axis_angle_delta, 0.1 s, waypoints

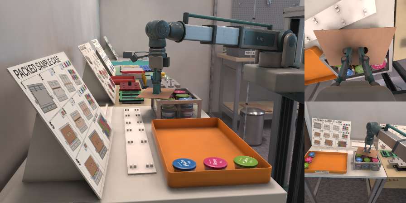R 695 317 105, 0 0 -100, -32 -95 0, 17. Camera 832 1409 328, -11 -97 -24, -99 11 0

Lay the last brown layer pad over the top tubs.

position: 0.0 0.0 1.0; rotation: -0.32 -0.95 0.07 0.2; gripper: 1.2
